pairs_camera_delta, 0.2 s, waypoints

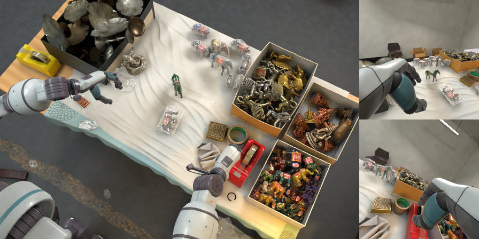R 207 149 1568, 22 6 97, 64 -76 -10, 18, tips 21 31 153, 23 85 154, 9 54 93. L -284 -113 1641, 54 46 70, -48 86 -19, 55, tips 21 -20 153, 30 -95 155, 6 -96 154. Camera 1680, -4 -39 -92

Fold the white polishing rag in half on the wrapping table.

R: position x=-22 y=+4 z=+17 rotation rx=+2.0 ry=-5.4 rz=+9.0 grip=-1 thumb thumb_x=+0 thumb_y=+0 thumb_z=+0 index index_x=+0 index_y=+1 index_z=+0 middle middle_x=+0 middle_y=+0 middle_z=+0 | L: position x=+0 y=+0 z=+0 grip=+1 thumb thumb_x=+0 thumb_y=+0 thumb_z=+0 index index_x=+0 index_y=+0 index_z=+0
